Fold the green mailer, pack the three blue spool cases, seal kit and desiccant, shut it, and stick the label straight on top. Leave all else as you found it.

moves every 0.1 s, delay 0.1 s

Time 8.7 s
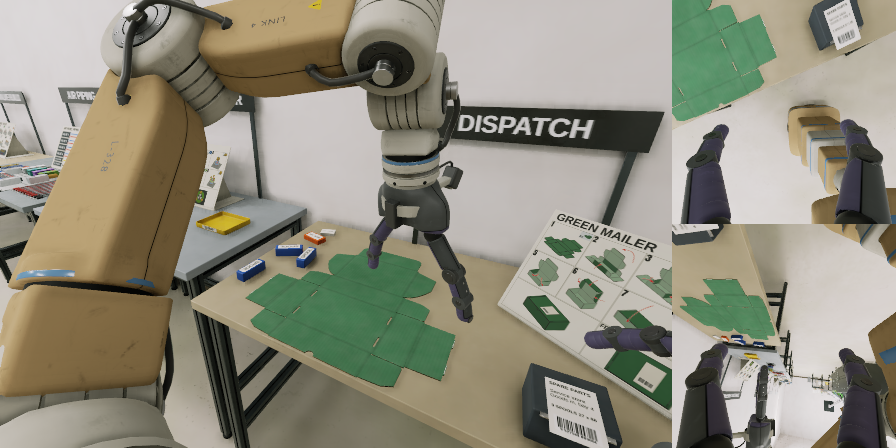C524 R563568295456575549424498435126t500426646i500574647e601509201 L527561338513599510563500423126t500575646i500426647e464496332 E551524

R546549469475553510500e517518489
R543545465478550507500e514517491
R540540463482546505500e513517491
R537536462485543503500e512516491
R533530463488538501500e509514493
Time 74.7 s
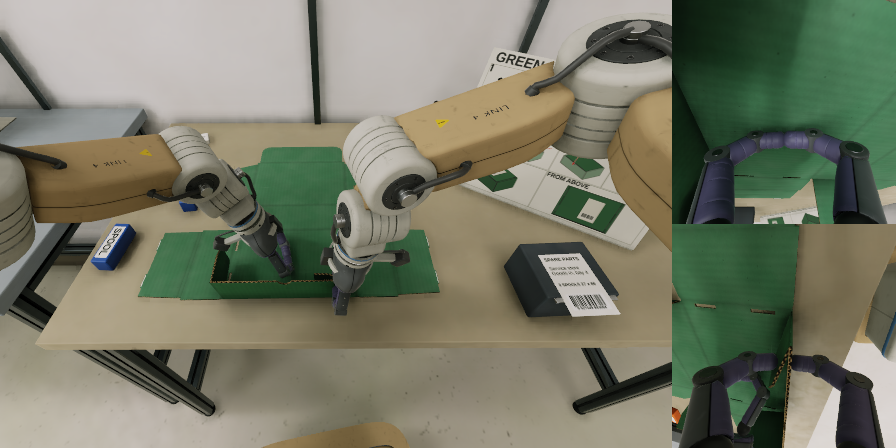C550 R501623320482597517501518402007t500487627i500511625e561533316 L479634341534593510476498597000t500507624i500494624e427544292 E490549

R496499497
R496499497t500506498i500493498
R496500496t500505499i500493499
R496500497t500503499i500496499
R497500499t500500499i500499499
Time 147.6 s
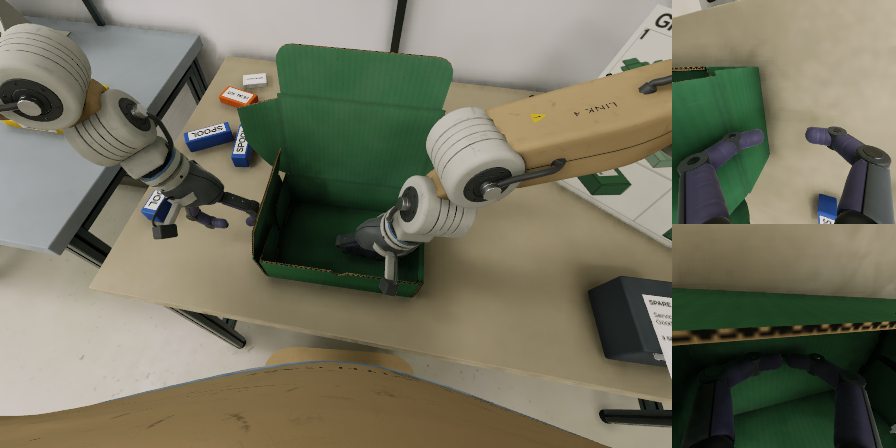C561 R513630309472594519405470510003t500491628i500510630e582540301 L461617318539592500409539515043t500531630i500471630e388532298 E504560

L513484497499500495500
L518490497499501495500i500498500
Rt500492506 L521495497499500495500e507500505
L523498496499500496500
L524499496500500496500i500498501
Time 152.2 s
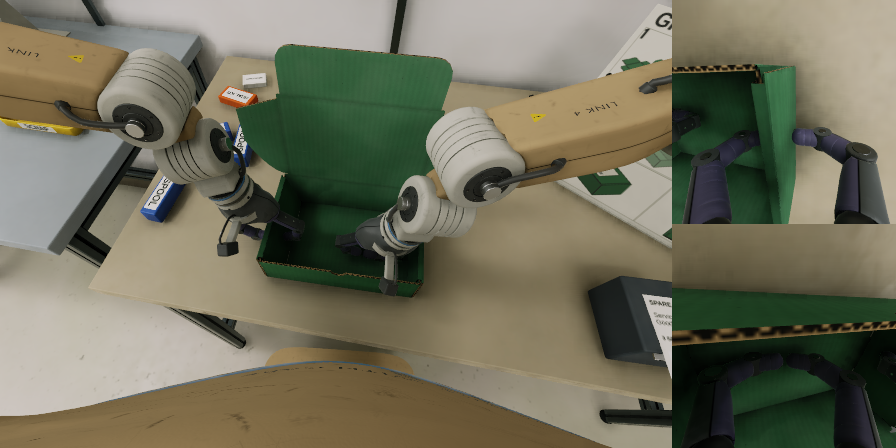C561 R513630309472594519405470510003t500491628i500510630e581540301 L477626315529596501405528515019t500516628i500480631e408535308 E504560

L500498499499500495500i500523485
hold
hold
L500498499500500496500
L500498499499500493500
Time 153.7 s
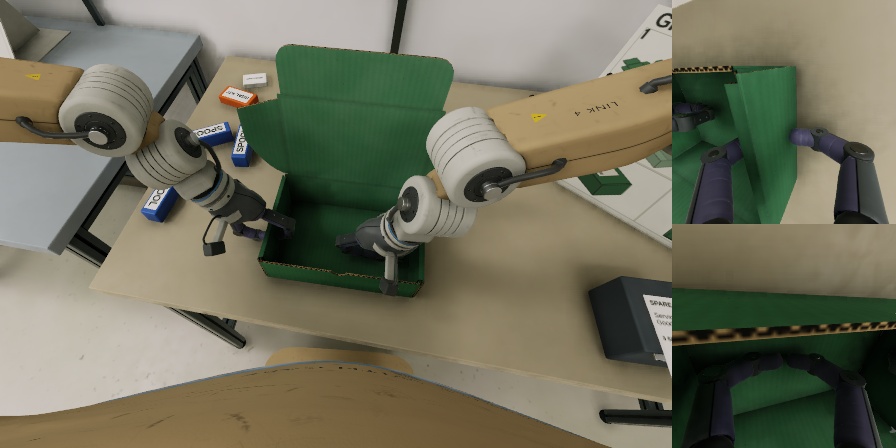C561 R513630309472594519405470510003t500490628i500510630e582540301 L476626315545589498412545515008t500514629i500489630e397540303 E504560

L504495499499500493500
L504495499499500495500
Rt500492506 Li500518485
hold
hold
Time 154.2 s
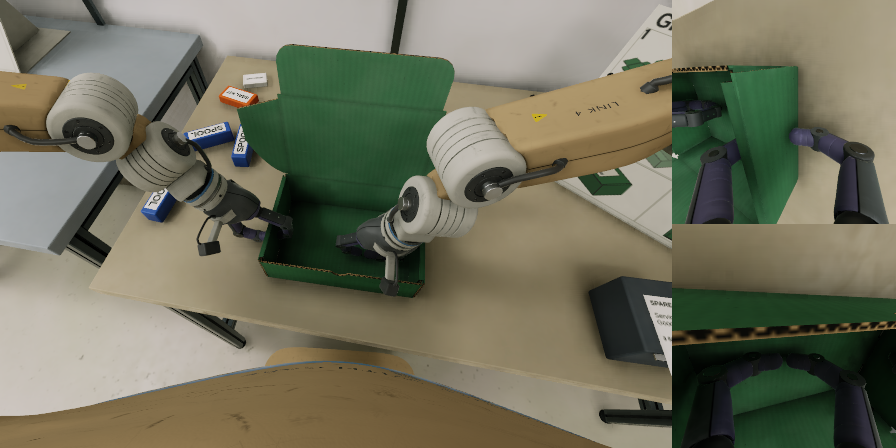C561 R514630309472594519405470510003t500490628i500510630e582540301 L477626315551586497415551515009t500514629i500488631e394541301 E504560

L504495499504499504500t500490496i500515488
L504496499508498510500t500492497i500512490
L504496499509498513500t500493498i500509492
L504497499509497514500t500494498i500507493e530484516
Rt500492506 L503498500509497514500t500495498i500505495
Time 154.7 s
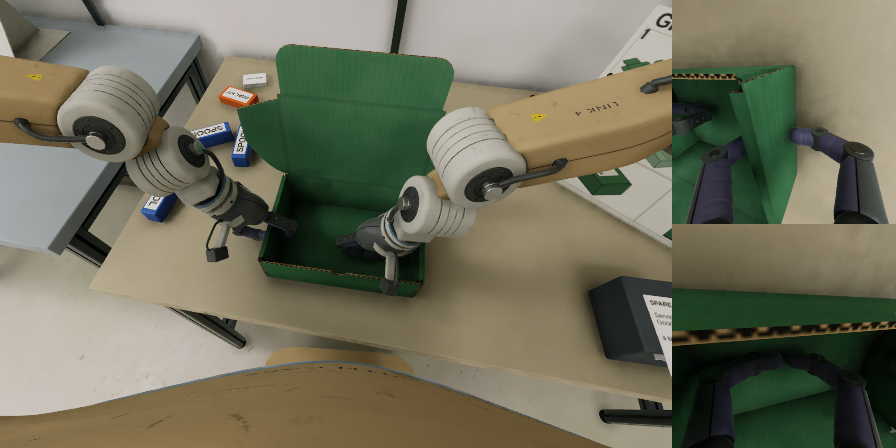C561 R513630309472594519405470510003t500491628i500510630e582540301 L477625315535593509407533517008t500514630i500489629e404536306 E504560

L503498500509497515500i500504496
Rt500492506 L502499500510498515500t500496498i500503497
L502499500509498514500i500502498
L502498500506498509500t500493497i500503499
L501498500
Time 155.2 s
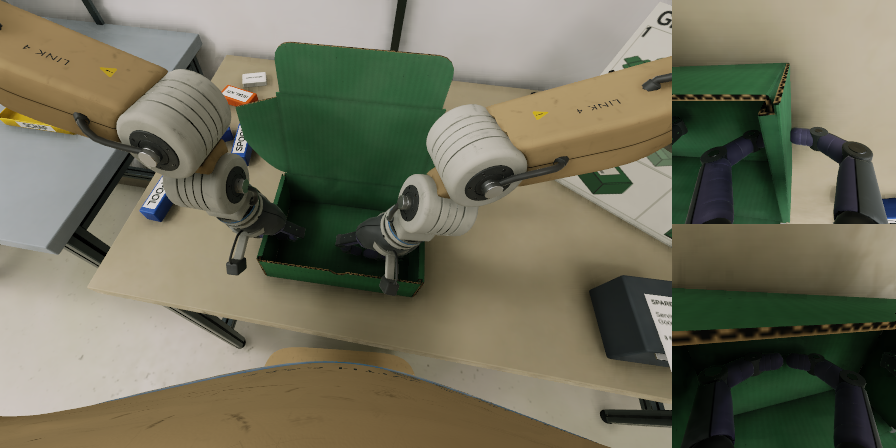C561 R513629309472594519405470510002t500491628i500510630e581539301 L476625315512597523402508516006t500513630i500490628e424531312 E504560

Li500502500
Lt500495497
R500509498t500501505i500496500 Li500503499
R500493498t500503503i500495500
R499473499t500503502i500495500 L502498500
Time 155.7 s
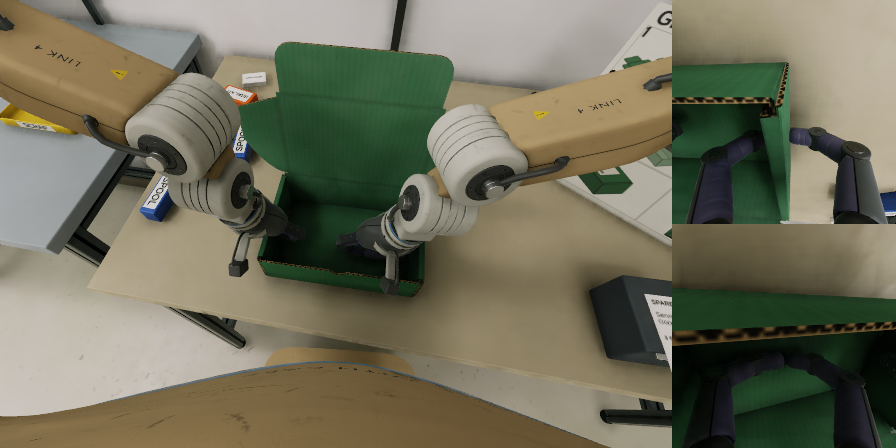C561 R514628308471594518405469510000t500492631i500508631e582539301 L476625315512596524402508516005t500512630i500490629e424530311 E504560

R495460502501499506500t500502499i500498499e512474498 Lt500494497
R491460505501499508500t500503498i500496498e514478497 Li500504499
R484466511502498511500t500503498
R478473517502498513500
R474477521503497515500
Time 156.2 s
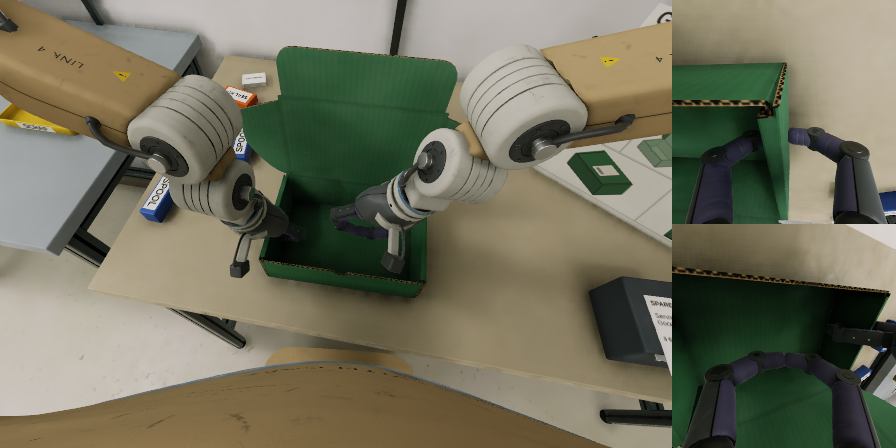C561 R506611313457588520411455506000t500494631i500507631e588531299 L476625315511596524402508516005t500511630i500489629e424530311 E504560

R472478522503497517500
R472479522504497517500
R473480521504497516500t500502498i500497498
R483488514503498511500
R493495505
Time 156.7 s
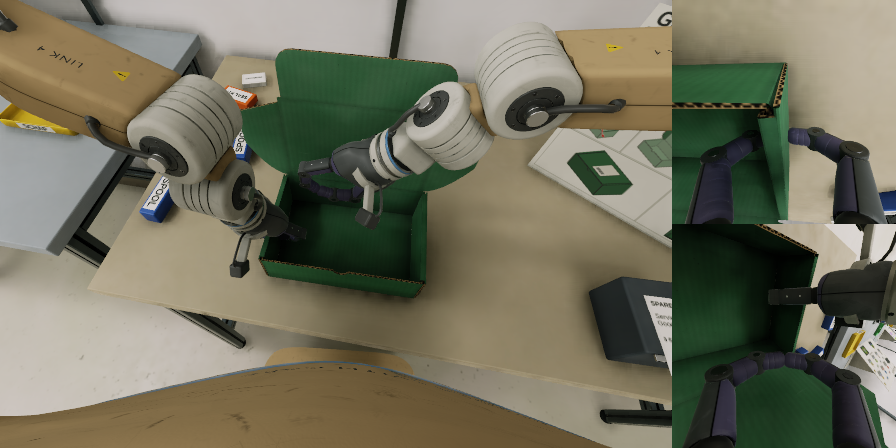C561 R492601324434572521426433499000t500494630i500507631e591537298 L476625315511596524402508516005t500511630i500489629e424530311 E504560

hold
R500499498i500498499
Rt500501499
Lt500495496i500504499
hold
R501500498 L499500499
hold
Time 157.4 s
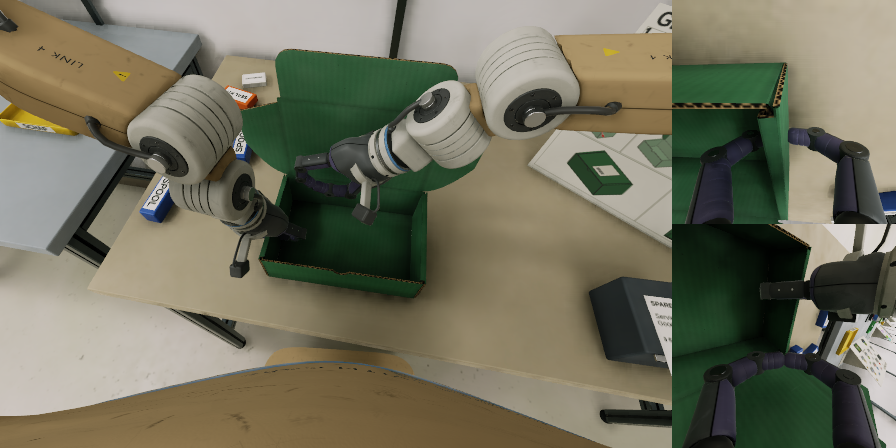C561 R492601324433572521427432499000t500493630i500507631e592538298 L476626315511596524402508516005t500510630i500489629e424531311 E504560

hold
hold
R511508488499501494500t500501499i500499499e500494500 Lt500494496i500506499
R523518477498503487500t500498499i500501499e498489501 Lt500489492i500513494
R529523473497503484500t500495500i500504500e494489501 Lt500486489i500518490
R529525475496503484500t500495500i500505500 Lt500489492i500514493
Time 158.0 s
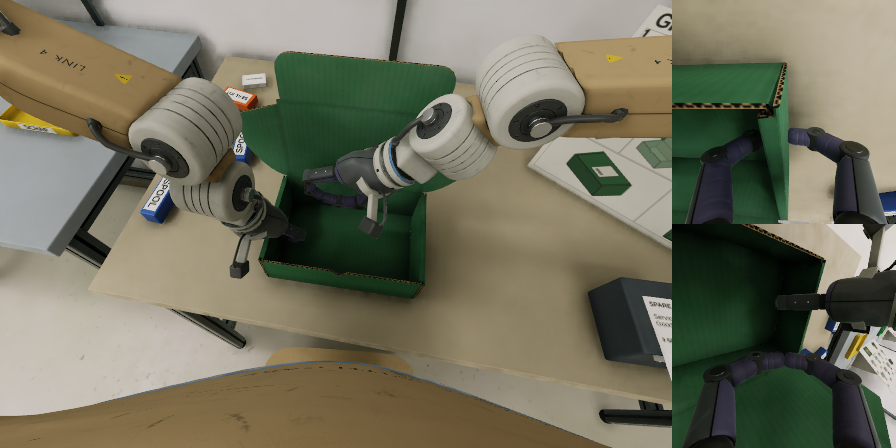C561 R499607318443579522419441502000t500492630i500507630e591535299 L476626315511596524402508516004t500510629i500489629e424531311 E504560

R528526478497503484500i500504501 L500498499t500496498i500505498
R526529481497502485500t500499500 Lt500502500i500499500
R520527486497501488500 Lt500504500i500497500
R514527490498501491500i500499500 L501498500t500505500i500495500
R507525494499501495500t500501500 Lt500508500i500492501
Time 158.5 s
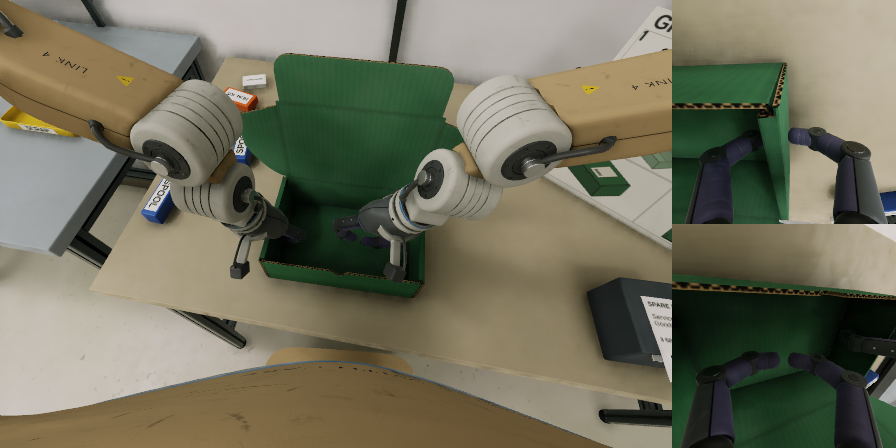C561 R512623309465592518408463508007t500488630i500512631e586538300 L476627315511596524402508516009t500513630i500487629e424531311 E504560

R502522496 L500496499t500505500i500495501
R500513498500500499500 L500486499499500500500
L500476499497500501500
L500471498496500501500
Rt500499501 L499471499496500501500
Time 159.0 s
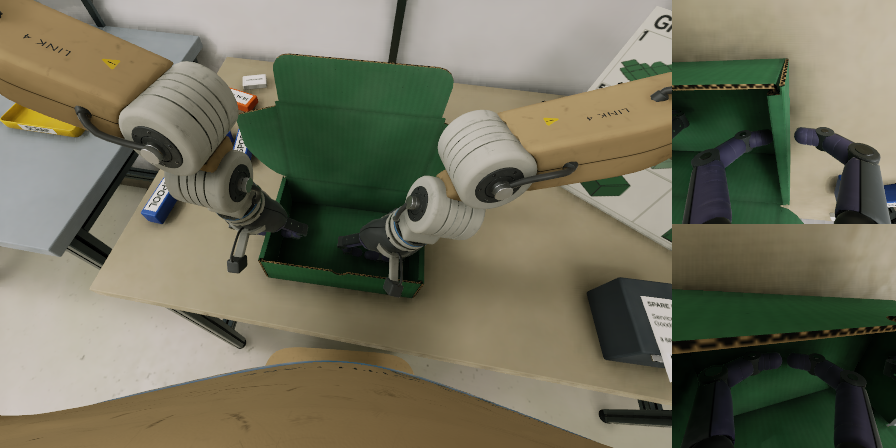C561 R514630308468593518406466509004t500490629i500511631e585542300 L476620315511597521402507516021t500519630i500482630e423525310 E504560

Rt500499502 L500471499496500500500
Rt500498502 L500473499496500500500
L500482499
hold
hold
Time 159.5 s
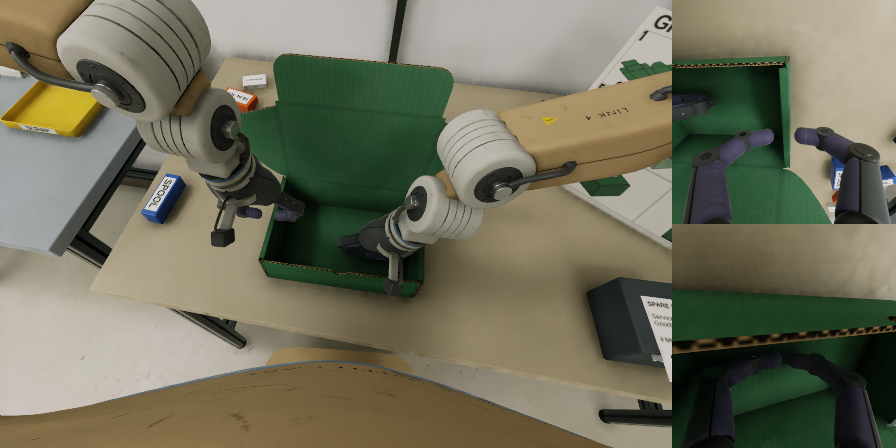C561 R514630308469593518406467509005t500489630i500511631e585542300 L476608315511598516402508515021t500519630i500482630e420518309 E504560

hold
R500502499
R500505499t500498502
R500507499
R499508499
R499508499t500496503
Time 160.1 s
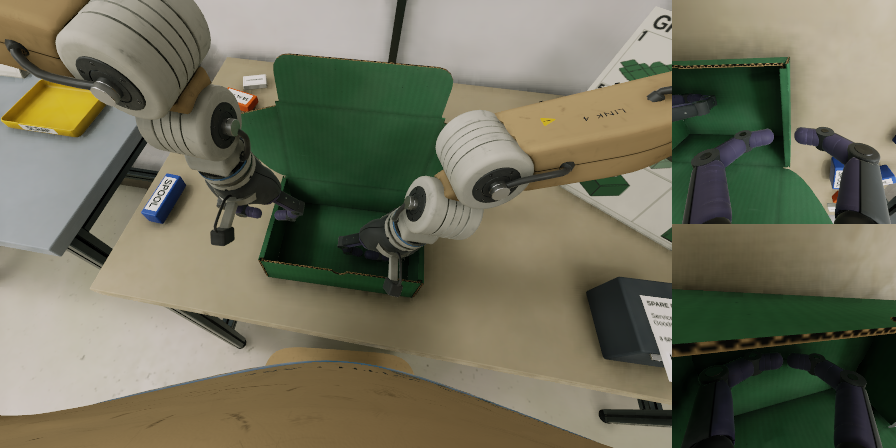C561 R514631309469593518406467509003t500491628i500511631e584542300 L476608315510598516402508515021t500519630i500482630e420518309 E504560

R498509499t500495504
hold
Rt500493505
Rt500493506
Rt500492506
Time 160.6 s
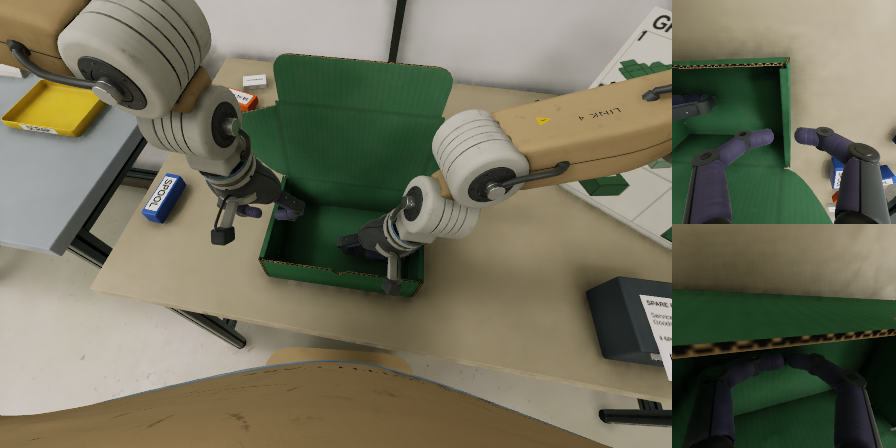C561 R514631309470594518406469509003t500491628i500511631e583542301 L476608316510598516402508515021t500519630i500482630e420518309 E504560

Rt500492506
Rt500492506 L496495506498500498500t500494500i500505500
Rt500492507 L490490517494500493500
Rt500491507 L484487522492499488500t500495500
R499509499 L481487520494497485500t500497500i500505500
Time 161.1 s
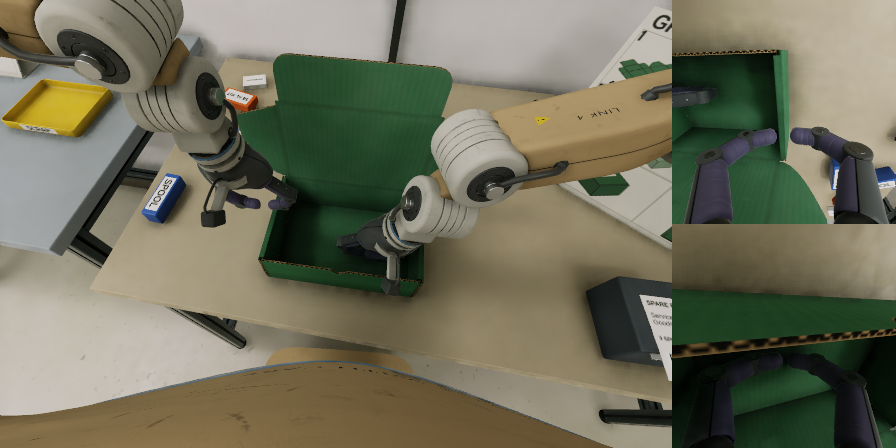C561 R514631309471594518406469509004t500490629i500511631e583542301 L472605321519598509403518514011t500513630i500486630e409519307 E504560

L480487515496495484500t500498500i500505500
Rt500491507 L480488513498493483500t500497500i500505500
L480489513499493483500t500497500i500505500
L480490512500493483500t500496500i500505500
R500509499t500491506 L482490514499492483500t500496500i500505500
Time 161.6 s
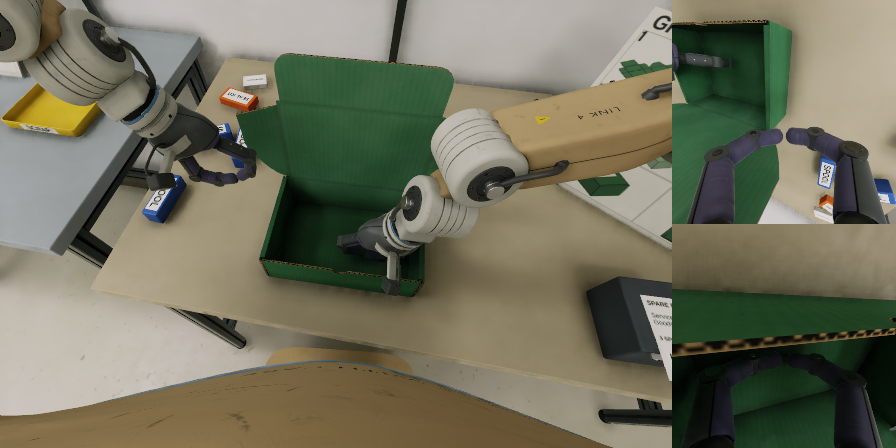C560 R514631309471594518405469509005t500489630i500511631e583542301 L463599329547588509412547502000t500509630i500493630e385526294 E504560

L485491517499492483500t500496500
L490494522499492483500t500499498i500503498
L496497527499491484500t500498498i500504497
Rt500491505 L503500528499491485500
L511502526499492487500
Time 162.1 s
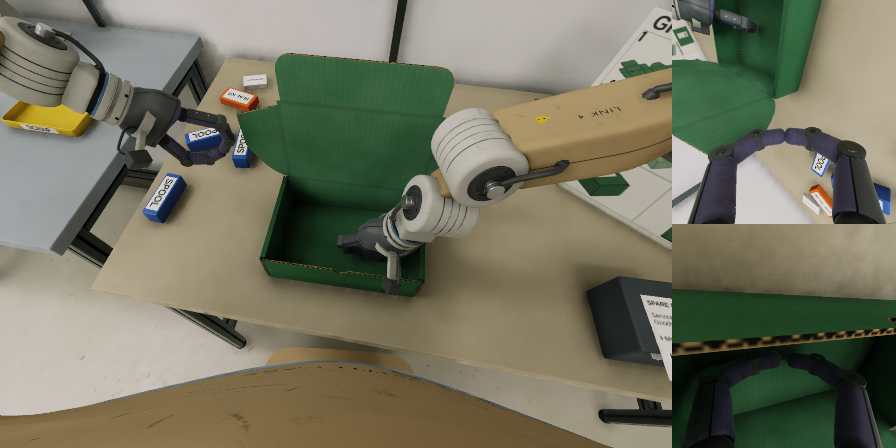C560 R514631309471594518405469509005t500489630i500511631e584542301 L459597342569571516430571488000t500508630i500495630e377535287 E504560

L517503515500494491500i500504499e506508507
L519503499500497495500e503506503
L515501484500500497500e497504496
L509501473
L509499468
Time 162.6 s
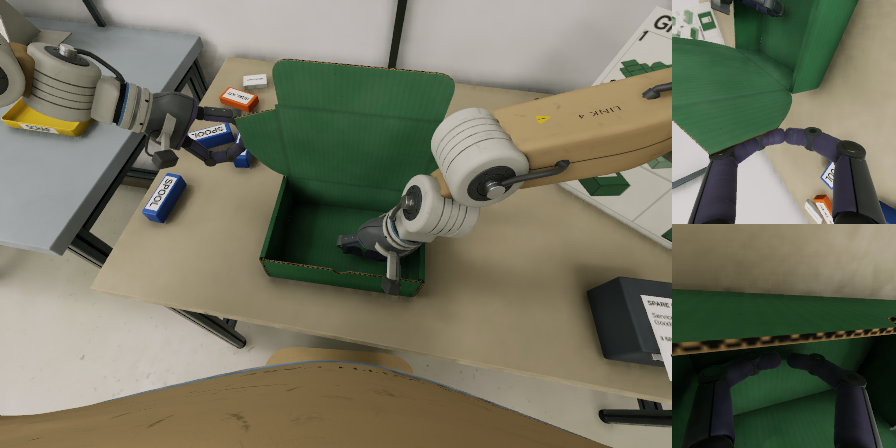C561 R514631309471594518405469509005t500489630i500511631e584542301 L466598340575564519438577484000t500508630i500495631e377538287 E504560

Rt500492505 L513499467500501500500t500498499i500503498
L519499471500502500500t500499499i500502498
L526499478t500493495i500510493
L532498486t500488492i500517488
L535498495t500485490i500520485
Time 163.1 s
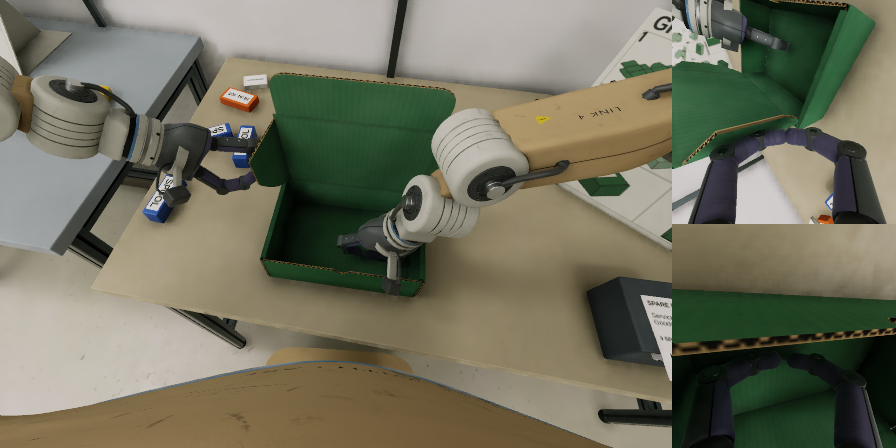C560 R514631309471594518405469509005t500489630i500511631e584542301 L476598328575564518438577485000t500507629i500496629e378540288 E504560

Rt500493504 L535499504
L534499511
L531499518t500487491e527499523
R500508498t500493505 L528499524e527498521
Lt500491494i500515490
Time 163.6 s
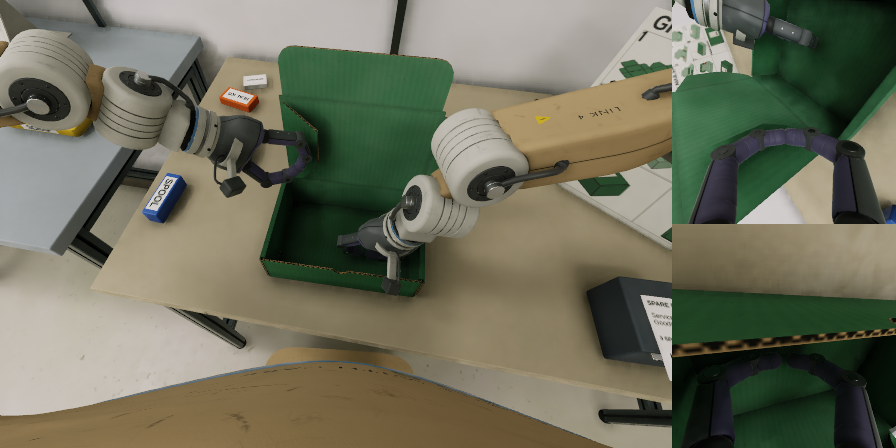C561 R514631309471594518405469509005t500489629i500511631e584542301 L492598335575564517438577485000t500507629i500496629e391540299 E504560

R500509498 L498498496t500495496i500509494
Rt500493505 L486498482t500499499i500502498
L481499480t500501500i500499500
L480500483t500501499i500499499
Rt500494505 L481500487
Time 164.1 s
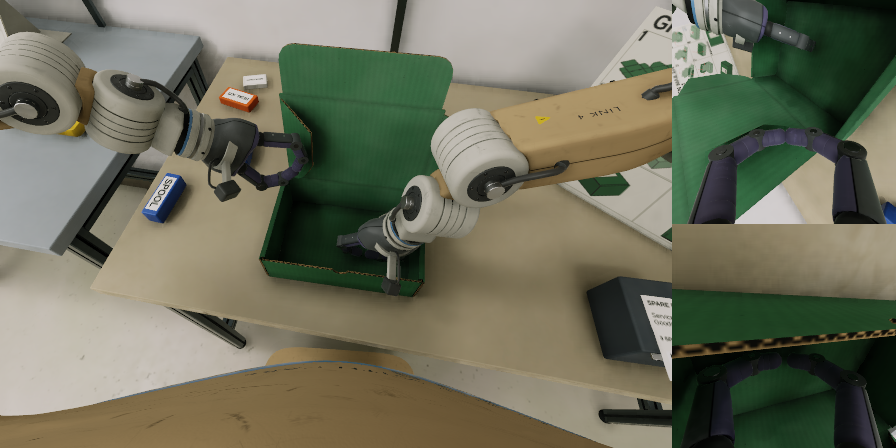C561 R514631309471594518405469509005t500489629i500511631e584542301 L486598329575564518438577485000t500509629i500494630e384540294 E504560

L483499491
L484499494t500497499i500504498
L486499497t500492495i500512492
L488499499t500487491i500518486
L488499500500501501500t500492494i500513491
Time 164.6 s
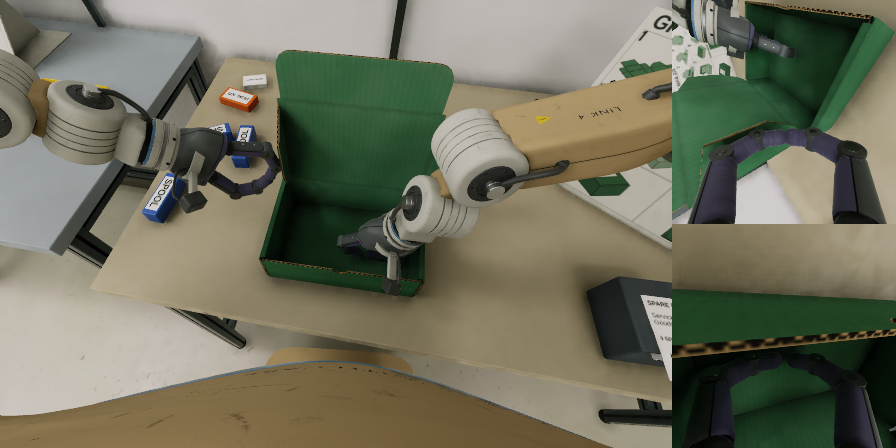C561 R514631309471594518405469509004t500490629i500511631e584542301 L477598327575564518438577485000t500507628i500496628e378540288 E504560

Rt500494505 L488499500500502502500t500497498i500507496
L487499500499504504500t500501500i500501499
L487499500499507507500t500503501i500498501
L486499500499510509500e506484509
L486499500498512511500e510483512
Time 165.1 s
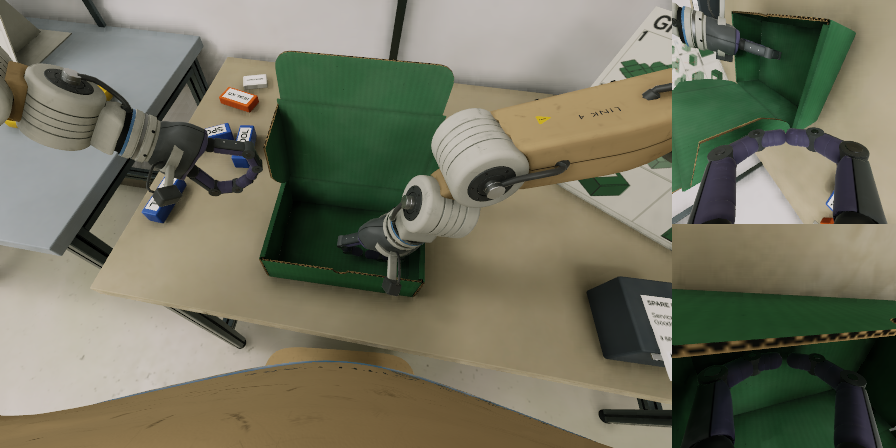C561 R514631309471594518405469509004t500490629i500511631e584542301 L470599327571570510430571491000t500510629i500494629e377536287 E504560

L489499499498510509500t500495497i500507495e508487511
L496499499499505505500t500489493i500515489
L499498499t500500502i500498503
L501499499i500496504
Li500496503
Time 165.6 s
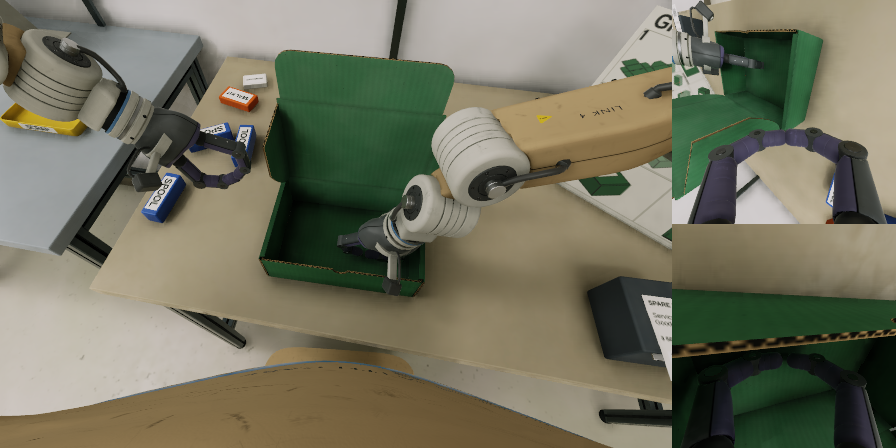C561 R514630309471594518405469509004t500490629i500511631e584542301 L466598326565576502424565497000t500509630i500494630e379532290 E504560

Lt500503499i500498499
Lt500496495i500508493
Lt500490492i500517487
L502499500t500488492i500518487
Lt500493496i500511493
L501499499t500498499i500506497
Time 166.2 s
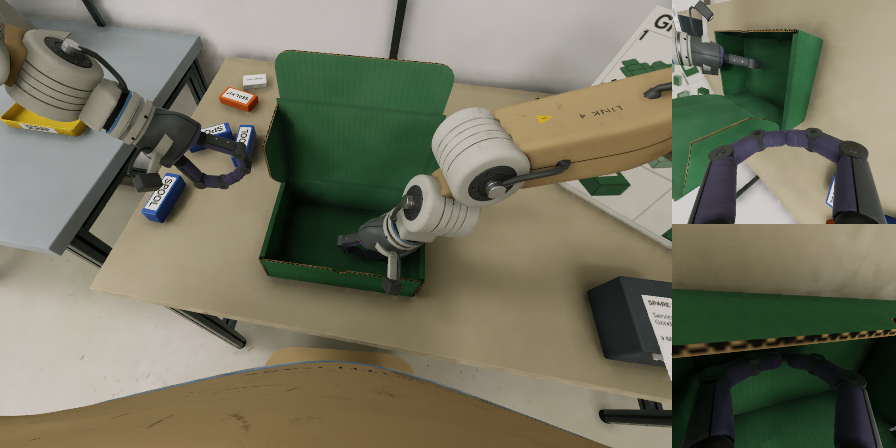C561 R514630309471594518405469509004t500490629i500511631e584542301 L467598327565576502424565497000t500507627i500496627e380532290 E504560

Lt500502502i500500501
R500506498t500502504i500495500 L501499497501501501500t500504502i500497502
R500490498t500504502 L505500487503505505500t500504501i500495502
R502472498t500504501i500495500 L510501476506509509500t500504501i500493502
R508460498500500502500t500503497i500497498 L515501473507509511500t500503501i500493502
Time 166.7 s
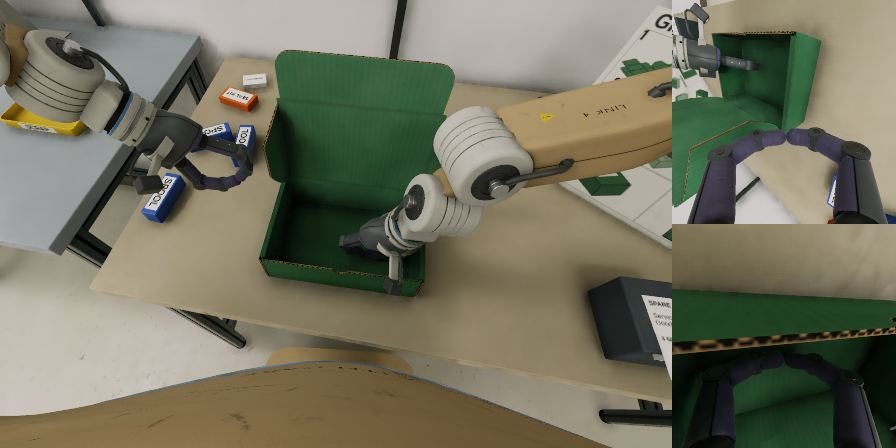C561 R514627308470594517406468509000t500493632i500507631e586538300 L468599323561579502421561502002t500512629i500493629e381530290 E504560

R516459497499500499500t500504497i500495497e514467497 L522503474507508512500t500501501
R524465497498500497500t500503498i500496498e517468494 L531505480506505512500i500498501
R531470498497500496500 L539508485505503512500t500499500
R536474499497500495500 L543514490504501510500t500499500i500501500
R537475499497500494500 L543519493503499508500t500499500
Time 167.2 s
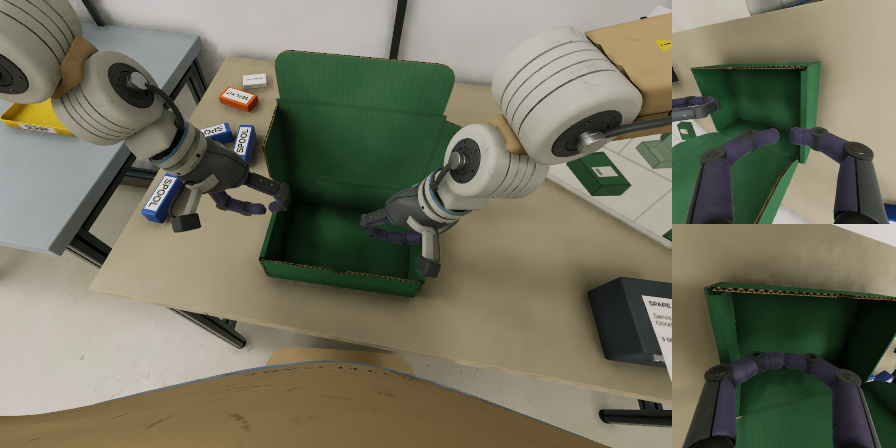C561 R526609307473595515405471510000t500494630i500506630e596523296 L482603312544590505411542517009t500513630i500487631e403525305 E504560

R523484498 L534528496502499506500t500499500
R508493498499500498500t500502498i500497498 L526535497501499504500e539519512
L517539499t500499500i500501500e525524507
R499499500i500498498 L511539500501500500500
Rt500502499 L506534499
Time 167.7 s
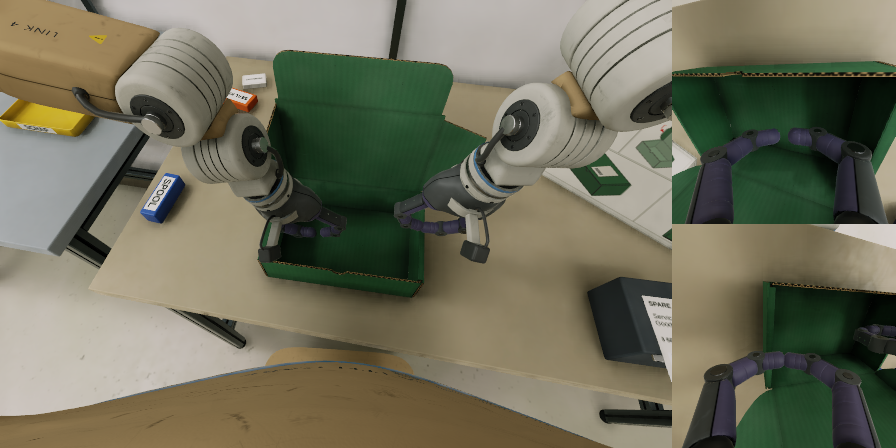C561 R533604307477597513404476511000t500493630i500506630e599520294 L497620311536593508408534517007t500512630i500489631e423536311 E504560

Ri500498499 L503528499
Rt500501499 L501515499
L499505499
L499500499
hold
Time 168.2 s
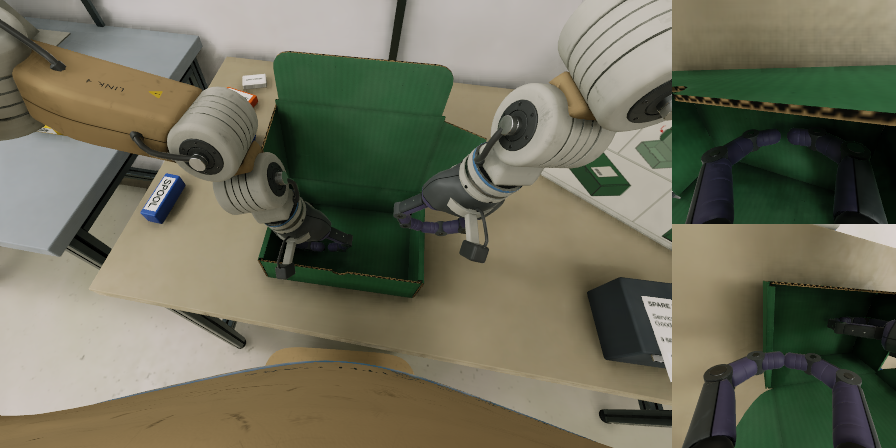C561 R533604307478597513403476511000t500493630i500507630e599520294 L498630311536593508408534518005t500511629i500489631e424542311 E504560

Lt500500501
L500503499
L500506499
L500507499
L500508499
L501508499t500503503
L501509499t500504504
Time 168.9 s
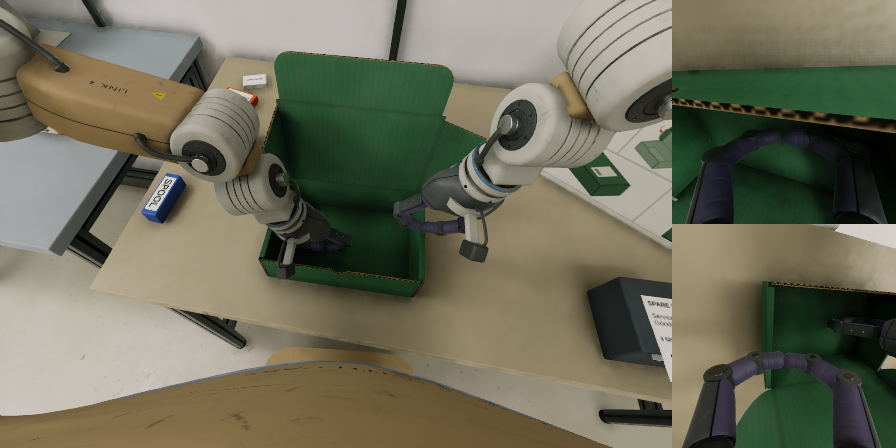C561 R533604307478597513403476511000t500493630i500507630e599520295 L498631312535593509407533518003t500508627i500489631e425542311 E504560

Lt500505505
hold
Lt500506506
Lt500507506
R502499500500501499500
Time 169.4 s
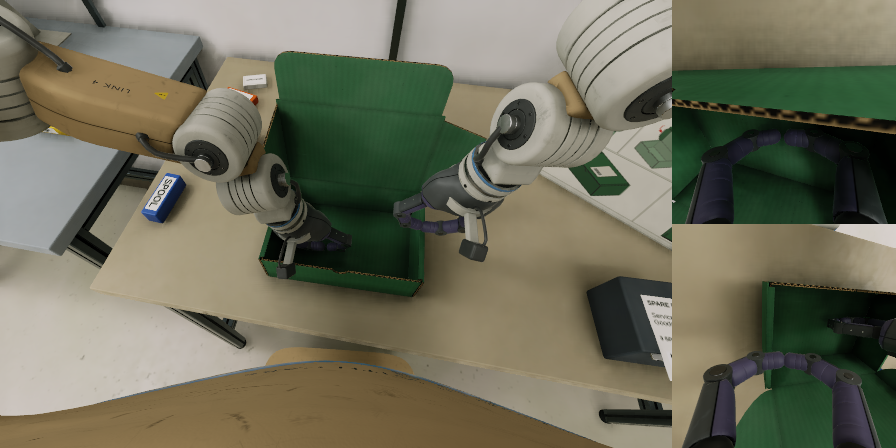C561 R533605308478597513403476511000t500493630i500507630e599520295 L498631312534594509407532517003t500508628i500489631e425542312 E504560

R513498506499503498500 Lt500508507
R525498512499505497500 L501509499
R529495513500506502500 Lt500509507
R527492510502506509500
R524491507503507513500 Lt500509506
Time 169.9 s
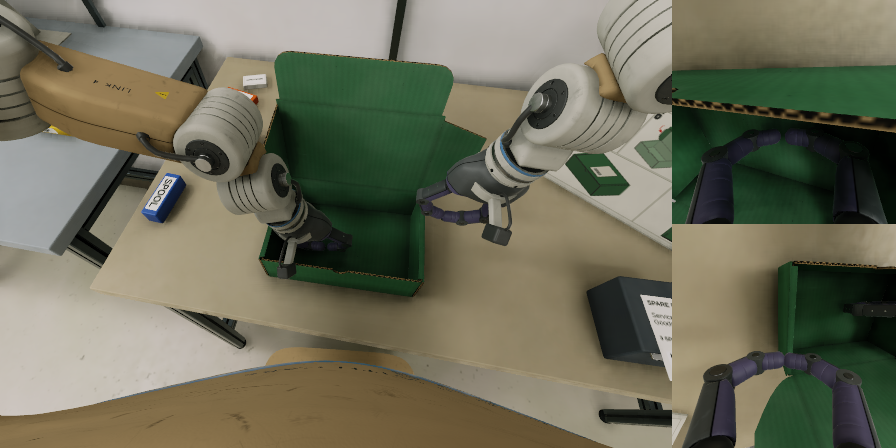C561 R544603313475596515406473519000t500493630i500507630e611521289 L498631312534594509407532517004t500509629i500489631e426542312 E504560

R523490506504507516500 L501510499t500509506
R522489506504507517500e547513458 Lt500509506
R522490507504507516500 L500509499t500509506
R520491510504508516500 Lt500509506
R518493514504508516500
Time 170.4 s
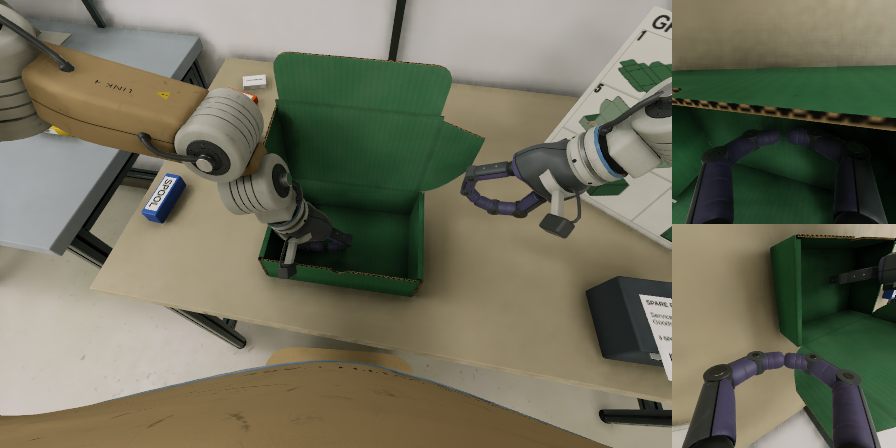C560 R555598317452583526421445528000t500493630i500507630e633529268 L498631312534594509407532517005t500511630i500489631e425542312 E504560

R514495522504509516500
R509498528504509516500 Lt500509505
R501501529503508514500
R493503525502507511500
R485503511502504507500
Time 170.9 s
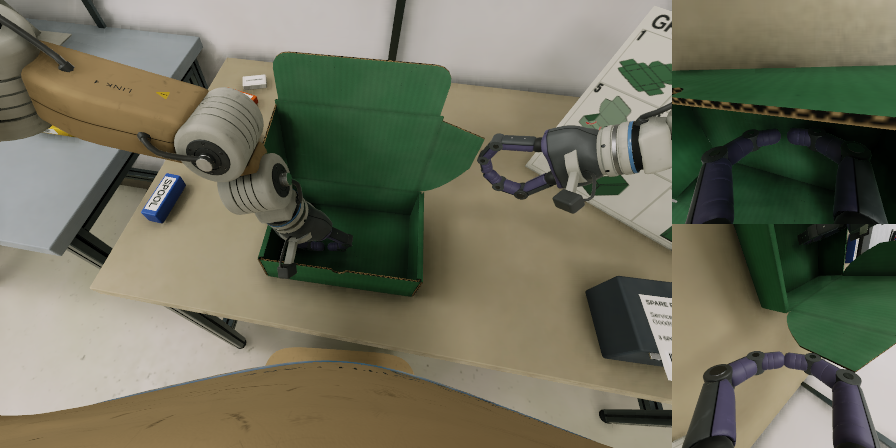C560 R558598331437567539442426535000t500493630i500507630e636537262 L498631312534594509407532517006t500511630i500489631e425542312 E504560

R481502496501501504500
R481501482
R483500473501499501500
R481499472
R477499475500499500500
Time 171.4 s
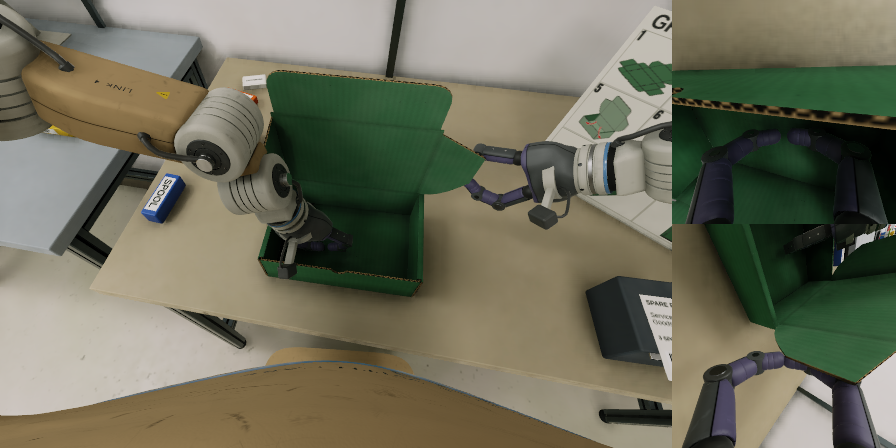C560 R550599323435564540445423533000t500493630i500506630e637539261 L498631312534594509407532517006t500512630i500489631e425542312 E504560

R470499482t500504497i500495497e493500514
R467499490t500510494i500488492e487499523 Lt500508505
R464499500t500515490i500481486 Lt500507505
R466499509t500514490
R469498517
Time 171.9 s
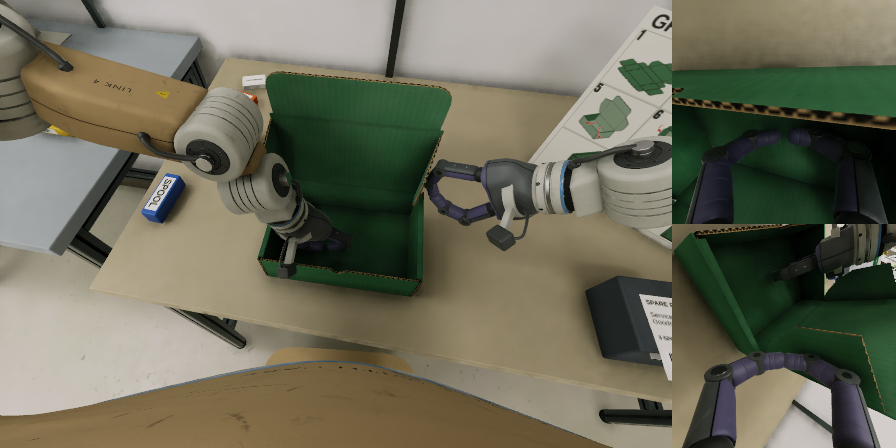C560 R534599320434564539445423534000t500495629i500505629e630540272 L498631312534594509407532517006t500511630i500489631e425542312 E504560

R473498523t500513491i500480486
R479499528 Lt500507505
R485499527t500511492i500483488 Lt500507504
R495499507t500507495i500489492
R505499486t500503497i500495496
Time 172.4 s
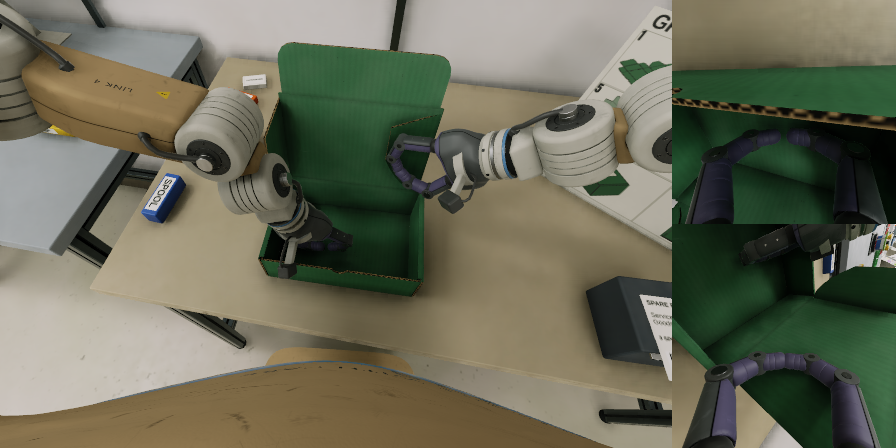C561 R525599330434564539445423533000t500495629i500505629e621540282 L498631312534594509407532517005t500511629i500489631e426542312 E504560

R512499476t500498500i500501500
R514499475
R514499480i500501500e514496484 Lt500507505
R514500484
R514499488t500503498i500496498
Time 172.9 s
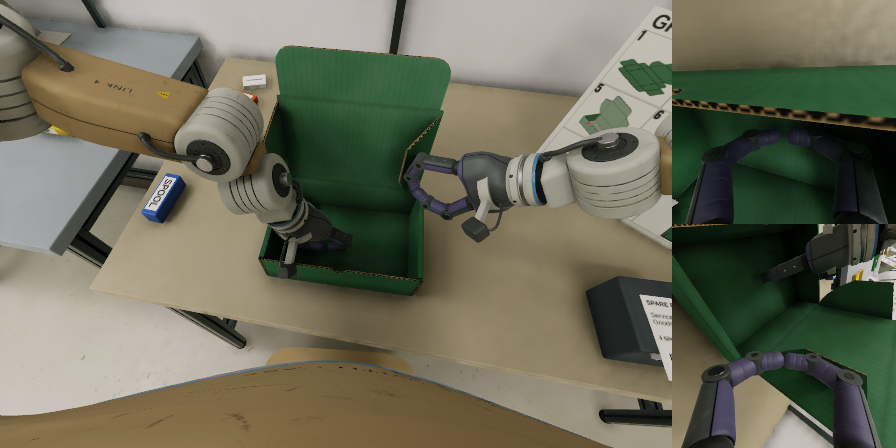C560 R532599320434564540445423533000t500492629i500507629e629540273 L498631312534594509407532517005t500511629i500489631e425542312 E504560

R513499492t500508494i500488492
R512499495t500513490i500482486 Lt500506505
R512499495t500508494i500488491
R512499496499498498500t500503498i500494496
R512499496498496497500t500499500i500499500
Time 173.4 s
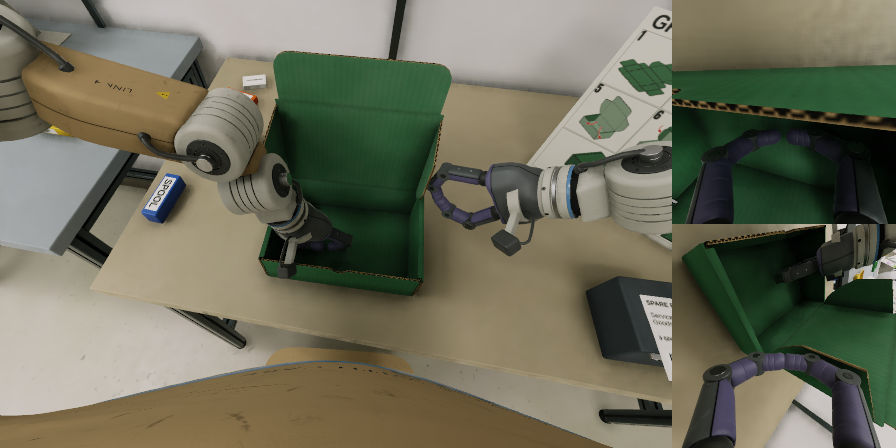C560 R540599317434565538444424533000t500494628i500505628e634539266 L498631312534594509407532517005t500510629i500489631e425542312 E504560

R512499497498494495500t500497501i500503501
R512499496497492493500
R513499496496489491500
R513499496495488490500t500506497i500492496
R508499497497492493500t500500502i500500502
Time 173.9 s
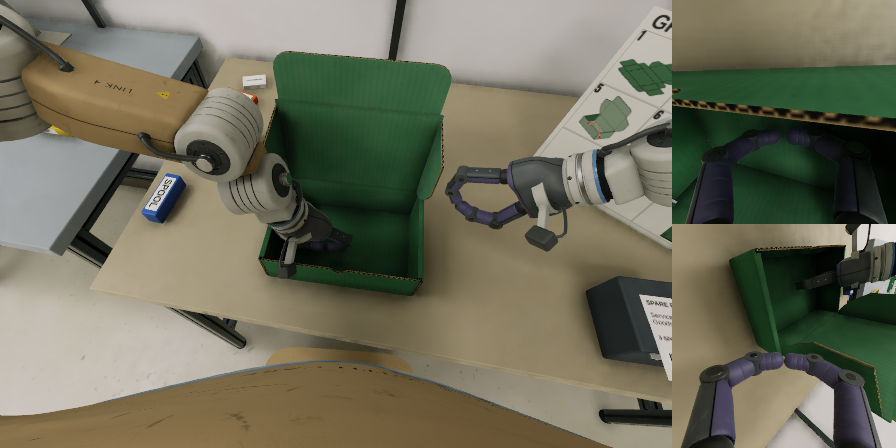C560 R547599314438575524430434527000t500492628i500507628e634534266 L498631312534594509407532517005t500510629i500489631e425542312 E504560

Rt500500502
Rt500497500i500502500
Rt500501498i500497497
Rt500507494i500488491
Rt500513491i500482486
R498498500t500510493i500486490
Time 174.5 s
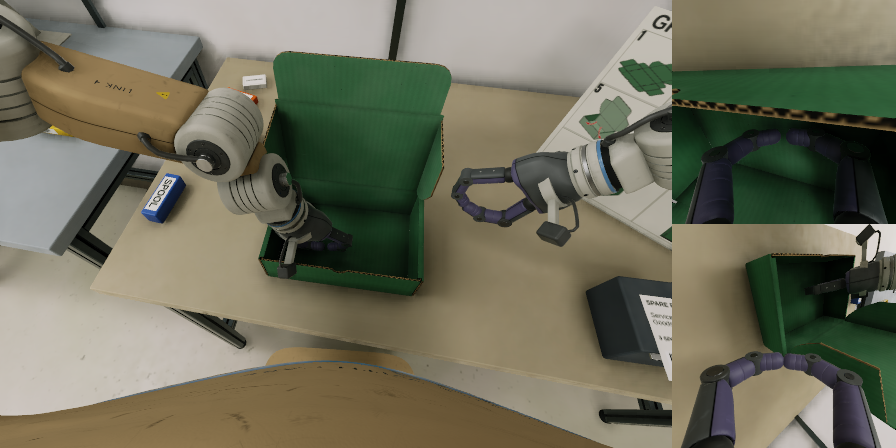C560 R548599314440577522428436526000t500493627i500505627e634533267 L498631312534594509407532517005t500510629i500489631e425542312 E504560

R497498500t500505497i500492495 Lt500506505
Rt500501500i500497499
Rt500496502i500503502
Ri500503502
hold
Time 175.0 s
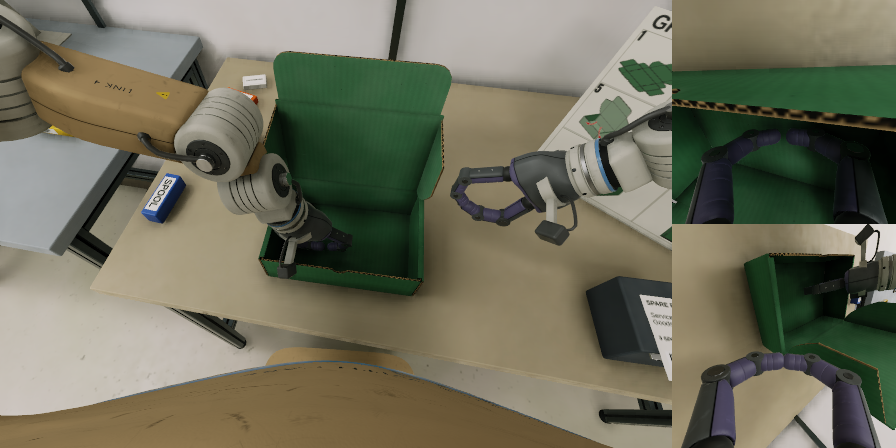C560 R547599314440577522428436526000t500491629i500507629e633533268 L498631312534594509407532517004t500510629i500489631e425542312 E504560

R501497495499499497500t500502499i500497498 L499498498
R505495488499497491500t500508495i500489492 L498478498
R508493482500495486500t500513492i500482487 L494460497499500498500
R509492479500494484500t500510494i500486491 L488451495500500500500t500498498
R510492479499494484500t500499503i500501504 L482453494500500503500t500496497e489460496
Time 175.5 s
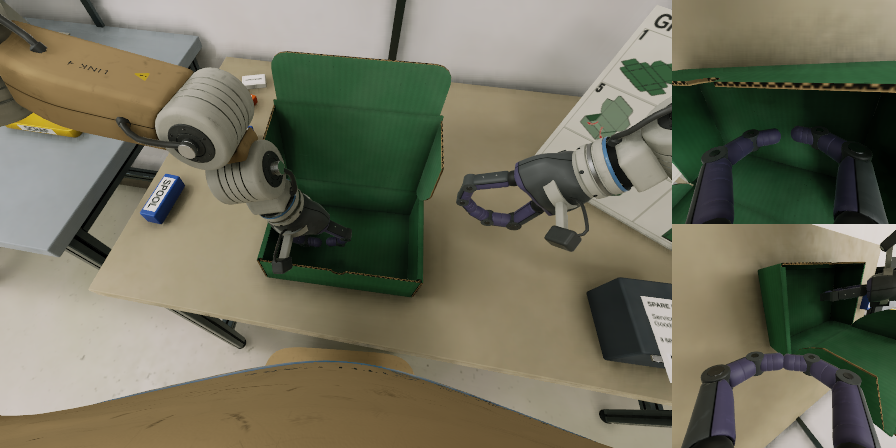C561 R550597308450584518419446523000t500494627i500505627e631527269 L497620311535593508407533517010t500516634i500489631e421533311 E504560

R510493481499494484500t500494503i500505503 L476457494500500505500t500496497
R510493481499493484500t500496501i500503501 L470461495500500506500
R509493481499494484500t500499499i500501499e484475513 L465466496500500506500t500499499
R507494485499495488500t500506496i500491494 L460474498499500505500
R503497492499498493500t500512493i500484489 L456481501
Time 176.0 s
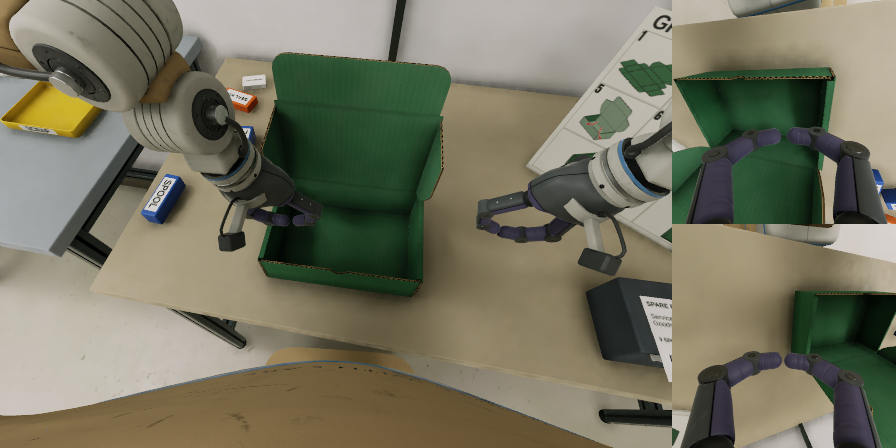C561 R557594299473595513405471513001t500490629i500508629e625516274 L482600309527596510405525518006t500511630i500489631e410516306 E504560

R500499497t500513492i500482487 L453488504498500502500
Rt500507496i500488493 L450493506
Rt500502499i500494497 L450496506498500501500
Rt500498501i500500501 L449496506498500501500e459503471
Rt500496501i500503501 L460496504
